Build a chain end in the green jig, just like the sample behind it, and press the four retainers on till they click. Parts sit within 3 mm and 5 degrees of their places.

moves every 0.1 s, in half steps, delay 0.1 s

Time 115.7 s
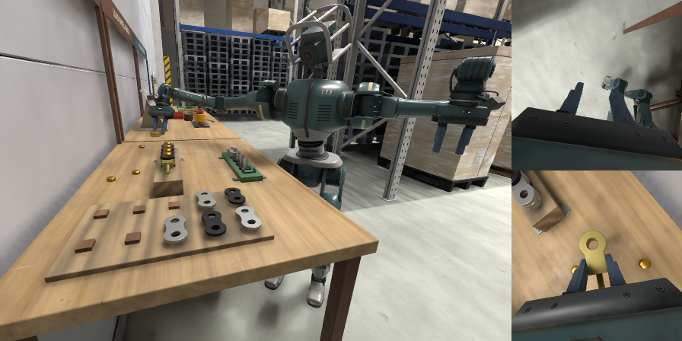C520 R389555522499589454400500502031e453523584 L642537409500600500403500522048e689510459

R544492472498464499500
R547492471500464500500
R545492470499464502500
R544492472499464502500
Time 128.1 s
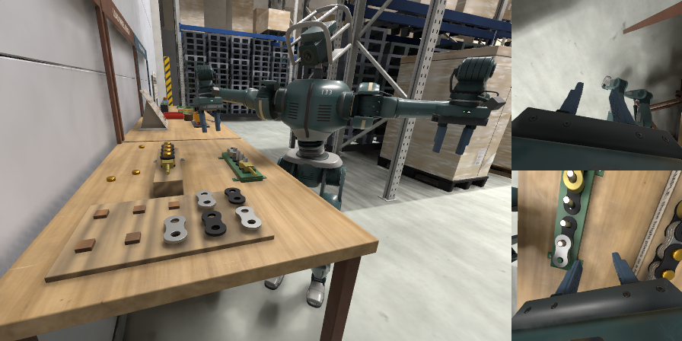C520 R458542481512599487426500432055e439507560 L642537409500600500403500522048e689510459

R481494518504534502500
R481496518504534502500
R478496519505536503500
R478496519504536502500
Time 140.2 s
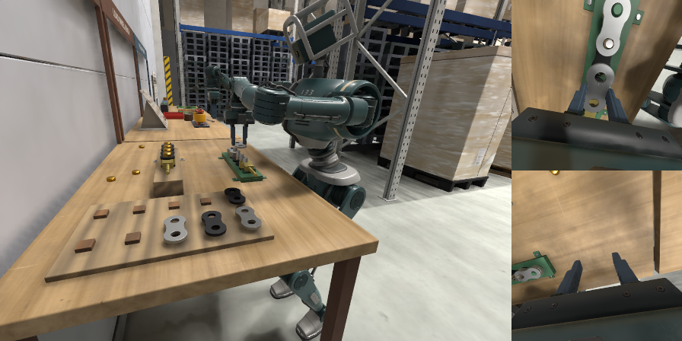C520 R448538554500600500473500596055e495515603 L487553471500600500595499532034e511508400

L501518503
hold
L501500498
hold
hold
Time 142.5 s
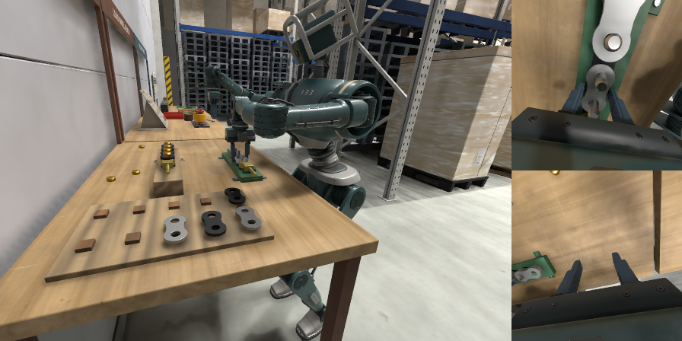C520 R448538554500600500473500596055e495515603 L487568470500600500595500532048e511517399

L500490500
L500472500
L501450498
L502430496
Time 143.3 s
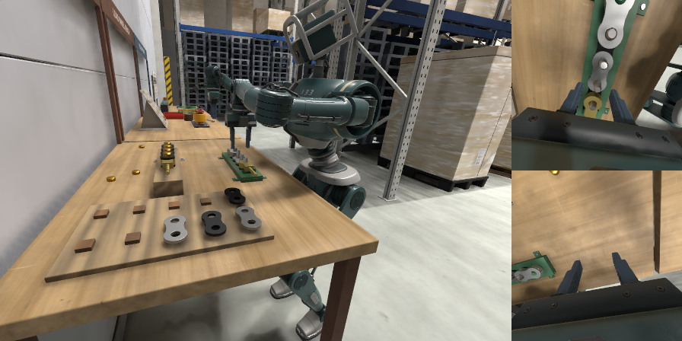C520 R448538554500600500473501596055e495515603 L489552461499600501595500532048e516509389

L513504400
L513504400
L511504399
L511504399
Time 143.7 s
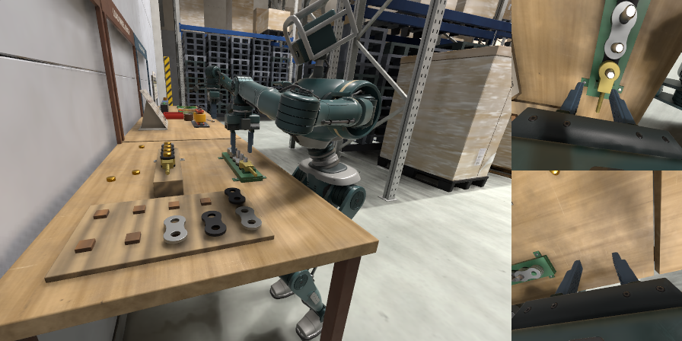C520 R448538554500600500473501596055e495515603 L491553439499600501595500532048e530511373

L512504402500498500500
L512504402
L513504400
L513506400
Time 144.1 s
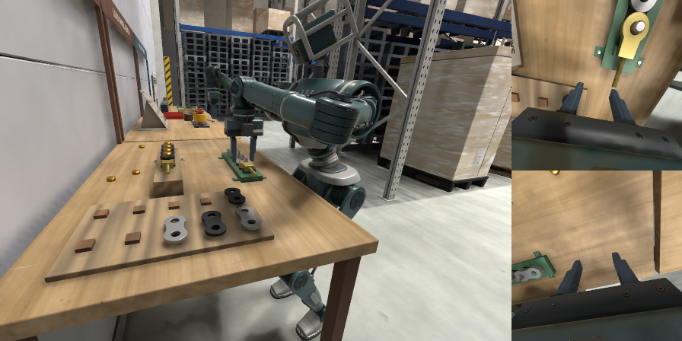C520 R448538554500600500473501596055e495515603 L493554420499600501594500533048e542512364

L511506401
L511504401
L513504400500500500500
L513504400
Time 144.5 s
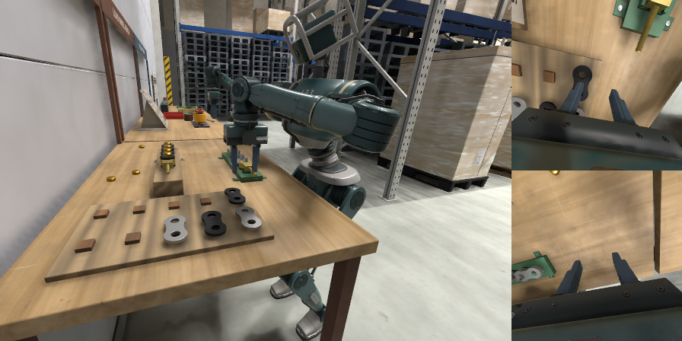C520 R448538554500600500473501596055e495515603 L496555395500600501594500533048e561514357

L511504399
L511504401
L511510410
L509522423
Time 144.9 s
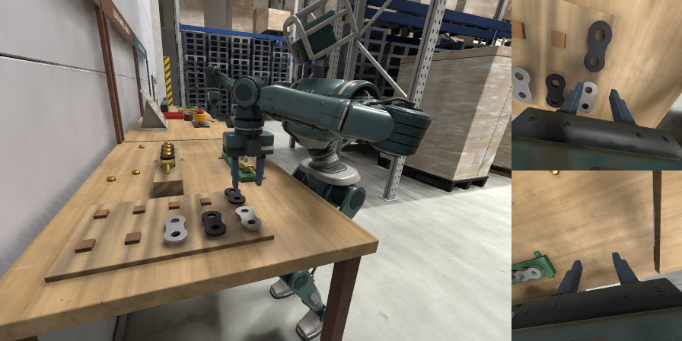C520 R448538554500600500473500596055e495515603 L499556373500600501594500533048e571515355

L507530448
L503530475
L502522492
L501512498
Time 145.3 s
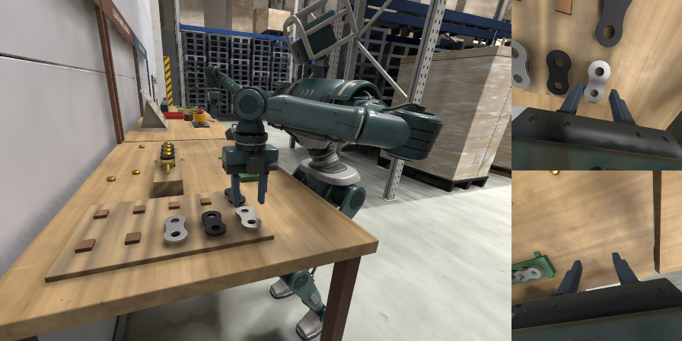C520 R448538554500600500473500596055e495515603 L500562363500600501595500533048e574516354

hold
hold
hold
hold
L498514504500498500500
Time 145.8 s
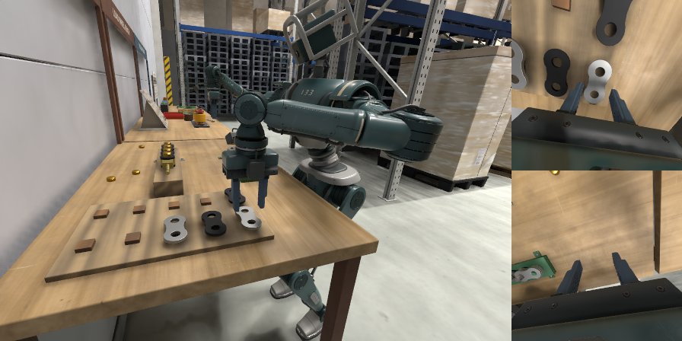C520 R448538554500600500473500596055e495515603 L500563363500600500594500533048e574517354

L497528505
L498532504e504502500
L500526500
L500514500
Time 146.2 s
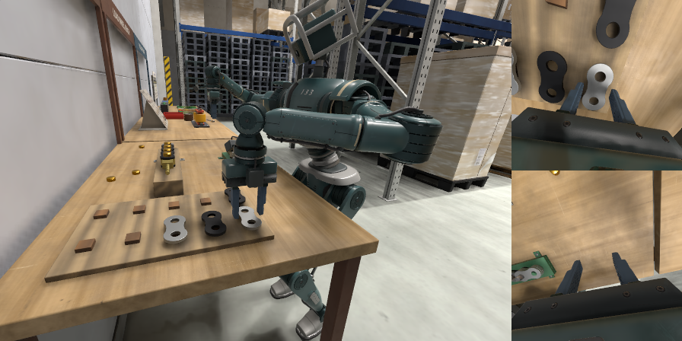C520 R448538554500600500473500596055e495515603 L500569364500600500594500534048e574517354

hold
hold
L500500500499500502460
L500500500499500502460
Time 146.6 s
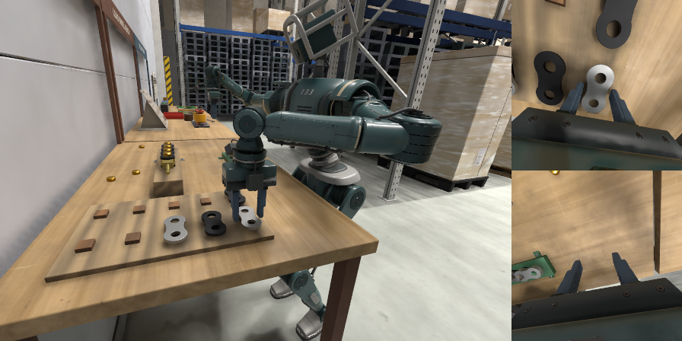C520 R448538554500600500473500596055e495515603 L500569364500600500594500533047e574518354

L500500500500500500460
L500500500500500500463
hold
hold
hold
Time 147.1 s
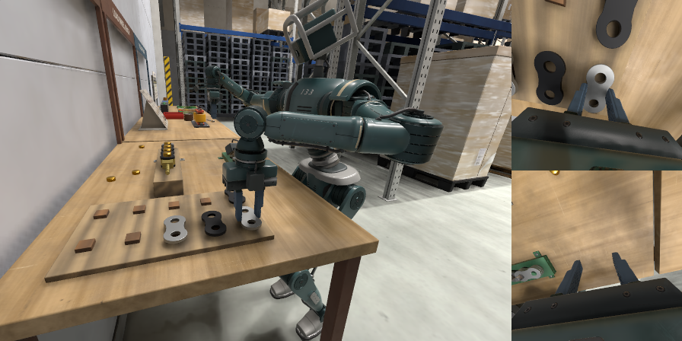C520 R448538554500600500473500596055e495515603 L500569364499600500594501534034e574518354

hold
L500480500
L499462506
L494454532
L491458562
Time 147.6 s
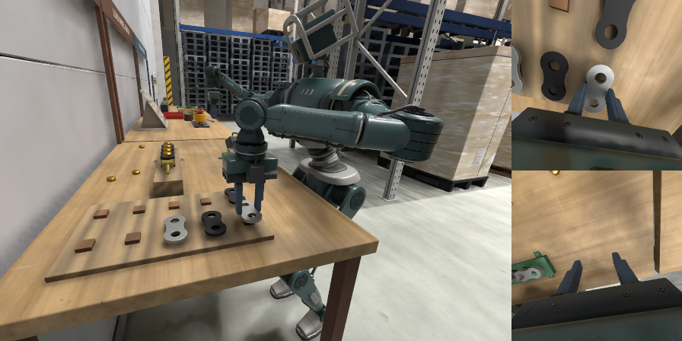C520 R448538554500600500473500596055e495515603 L499563367499600500594501534034e573516354

L489468585
L488482598501500498500
L488486602
L487486604501502498500
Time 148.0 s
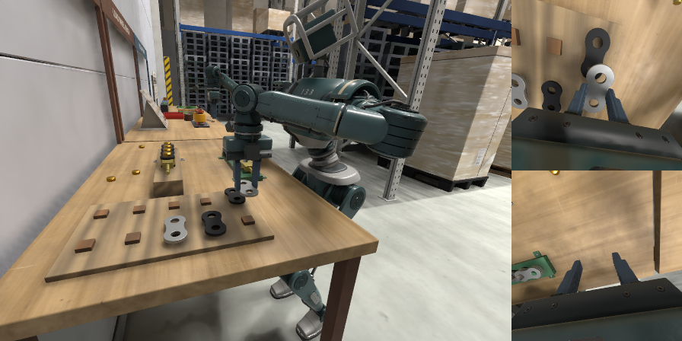C520 R448538554500600500473500596055e495515603 L497558387500600500594500534034e564515356

L487486604
L485488603
L487488604e427490528
L488488602500500500500e424486535
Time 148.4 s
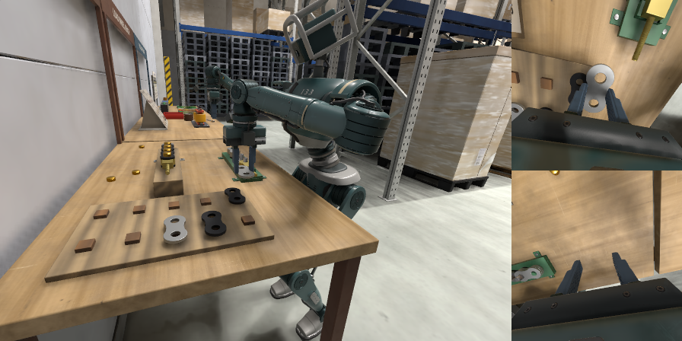C520 R448538554500600500473500596055e495515603 L494556410500600500594500533034e549514361

L488486602e424486540
L488488602
L488488602
L487488604e428474559
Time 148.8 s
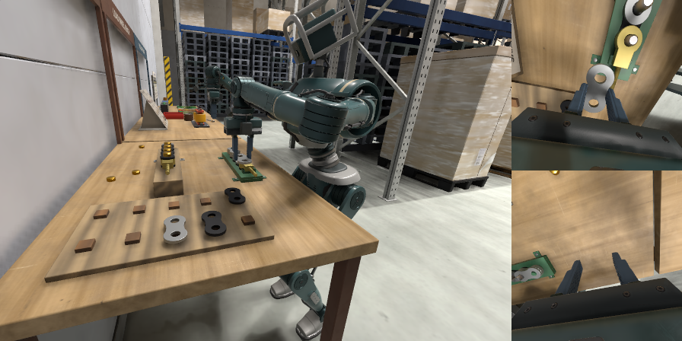C520 R448538554500600500473500596055e495515603 L492553433500600500594500533034e532512372

L485488603e432460565
L486486602e436468572
L488486602500502500500
L489492601
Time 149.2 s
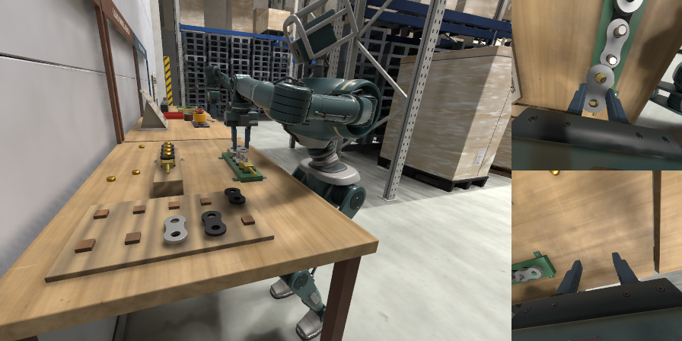C520 R448538554500600500473500596055e495515603 L489551453500600500594500533034e521506383

L488504587
L490518568
L495526540
L498528514
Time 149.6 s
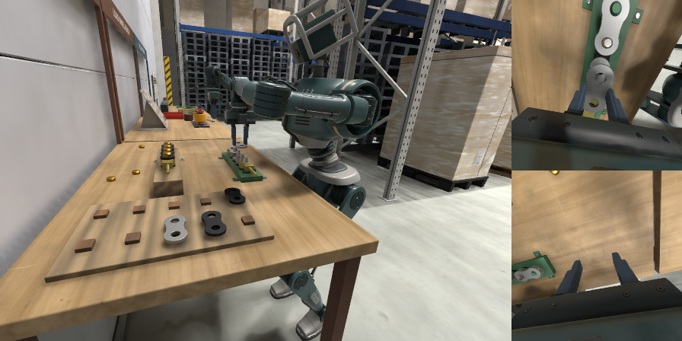C520 R448538554500600500473500596055e495515603 L487553471500600500595500532034e511505399

L499518502
L500506500
hold
hold
hold
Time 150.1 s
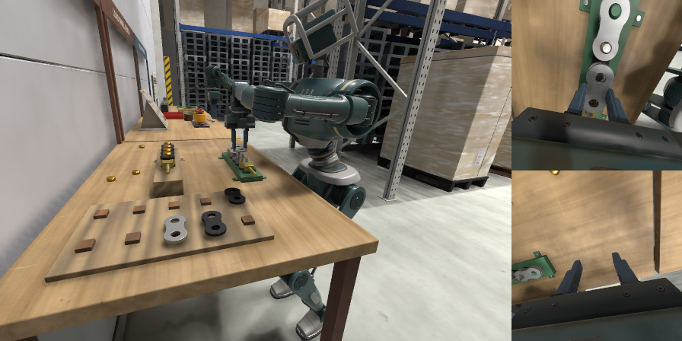C520 R448538554500600500473500596055e495515603 L487556472500600500595500532034e510507401

L503506495
L504514491502500501500
L503516493
L502516496
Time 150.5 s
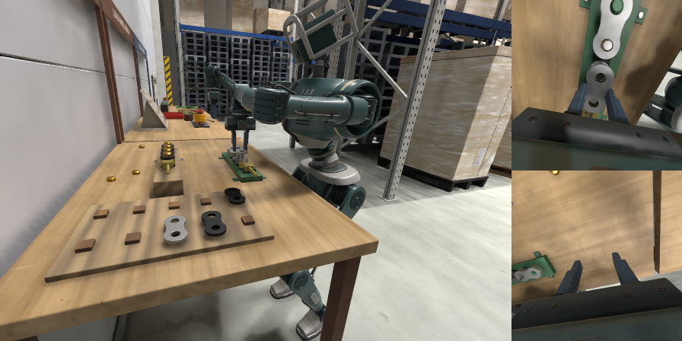C520 R448538554500600500473500596055e495515603 L488558471500600501595500532034e511509399

L498514499
L498516499
L500522500
L500526500
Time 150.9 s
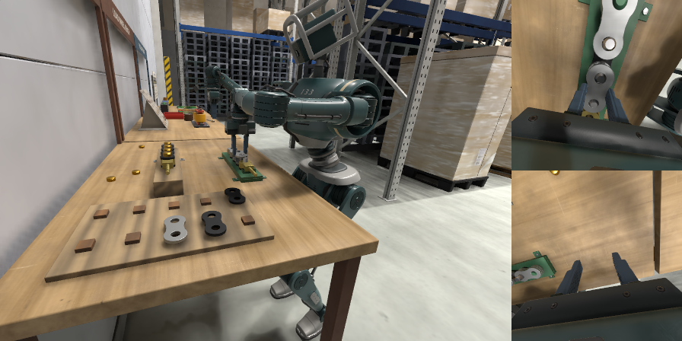C520 R448538554500600500473500596055e495515603 L487563470500600501595500532034e511511399

L500522500
L500516500
L500508500
L500504500
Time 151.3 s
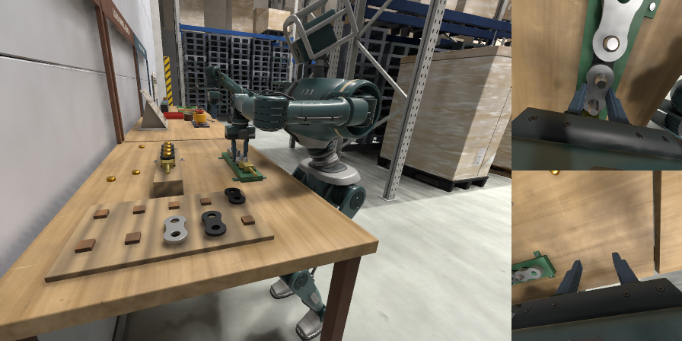C520 R448538554500600500473500596055e495515603 L487566470499600501595500532034e511513399

hold
hold
L500506500500498500514
hold
hold
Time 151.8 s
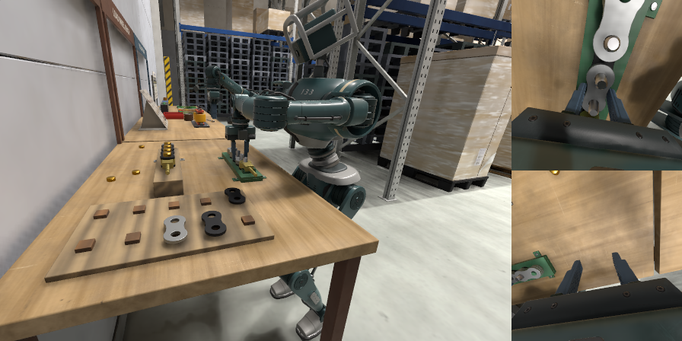C520 R448538554500600500473500596055e495515603 L487567470499600501594501533043e511513399

hold
L500488500
L500470500
L499450497
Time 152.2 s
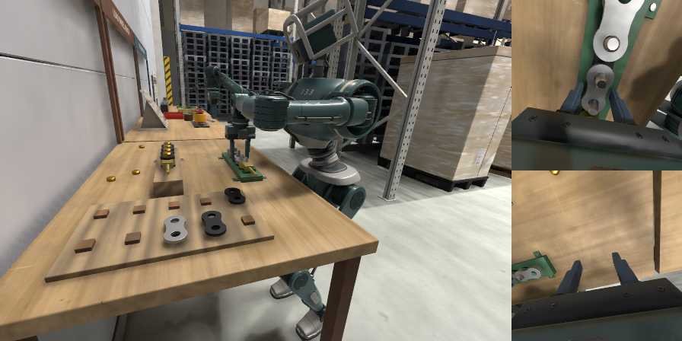C520 R448538554500600500473500596055e495515603 L487565470499600501594500533048e511512399

L498432490
L494438466
L486468430
L482492406
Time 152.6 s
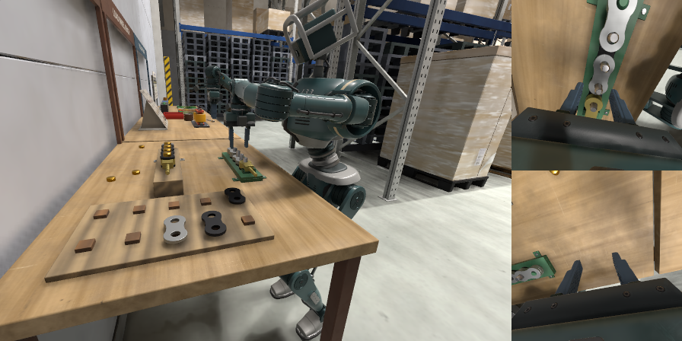C520 R448538554500600500473501596055e495515603 L485552462499600501594501533048e514506393

L481502399
L480502400
L480504400
L480504400
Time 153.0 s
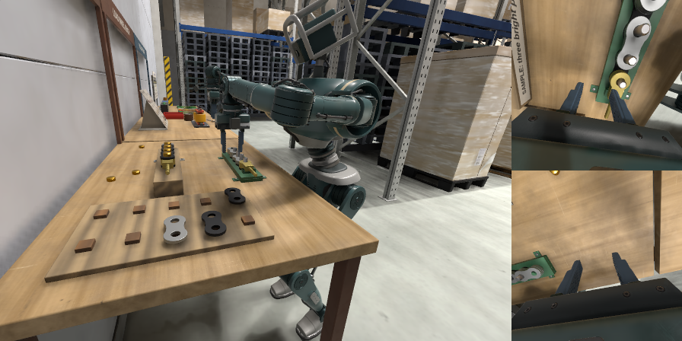C520 R448538554500600500473501596055e495515603 L481553440499600501594500533048e524507379

L481504399
L481504399
L480504400
L480502400
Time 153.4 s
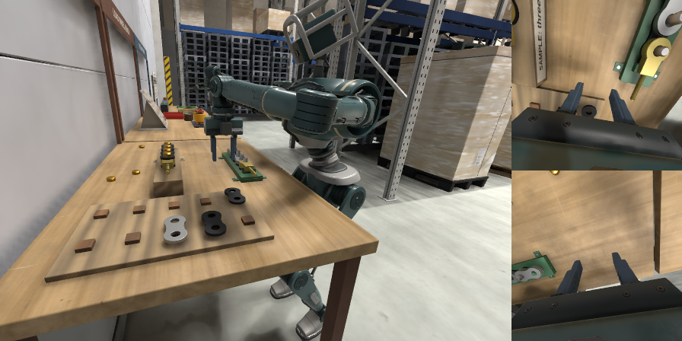C520 R448538554500600500473500596055e495515603 L476554418500600501594500533048e534509370

L480502400
L480504400500498500500
L480504400
L480504400
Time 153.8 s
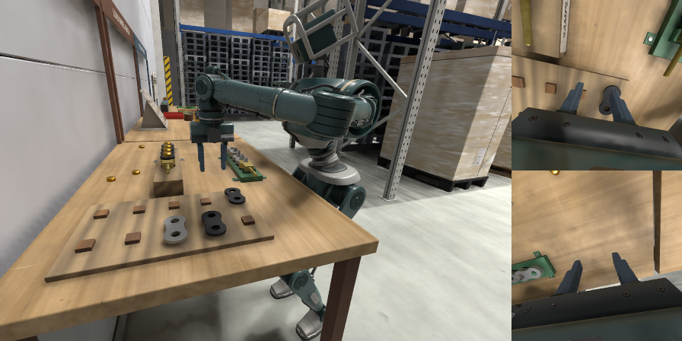C520 R448538554500600500473500596055e495515603 L472554396500600501594499534048e540510366

L480502400
L480502400
L479502398
L478504400
